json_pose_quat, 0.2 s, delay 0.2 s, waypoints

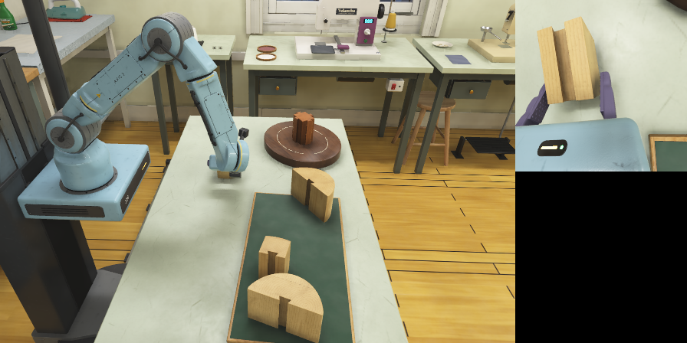R 512 59 886, 0 74 -68, 100 0 0, 72. Base. Camera 619 -940 1558, -4 82 -57, 100 5 0
{"arm": {"position": [0.512, 0.059, 0.886], "rotation": [0.285, -0.647, -0.648, -0.284], "gripper": 0.072}, "base": [0.000, 0.000, 0.000]}

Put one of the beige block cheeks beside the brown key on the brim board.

{"arm": {"position": [0.512, 0.053, 0.880], "rotation": [0.362, -0.609, -0.608, -0.358]}}
